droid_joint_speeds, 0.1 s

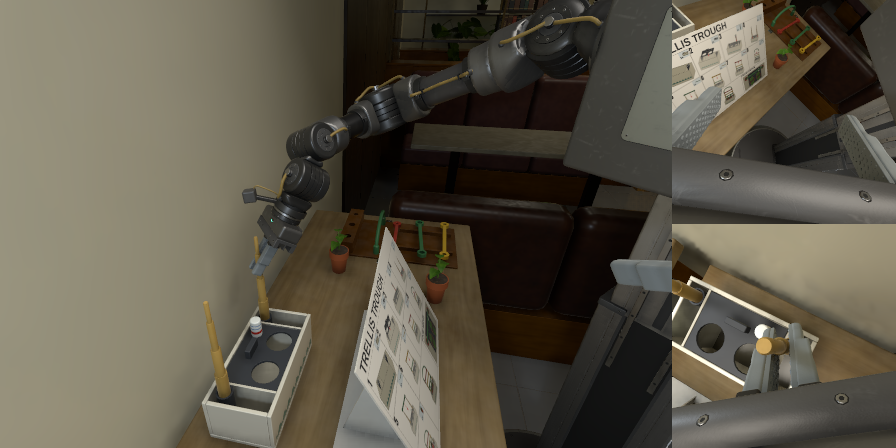R joints 25 62 -35 94 -46 -34 -85, 552 -512 230, 55 -7 -83, -12 -99 0, 11. L joints 71 38 -54 126 -65 27 -91, 359 52 517, -36 -76 -54, -93 26 25, 110. Torso joints 919. Camera 768 121 695, -48 -73 -49, -84 54 0

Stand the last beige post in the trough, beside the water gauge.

[0.00, 0.00, 0.00, 0.00, 0.00, 0.00, 0.00, 0.70, 0.00, 0.00, 0.00, 0.00, 0.00, 0.00, 0.00, 0.00, 0.000]
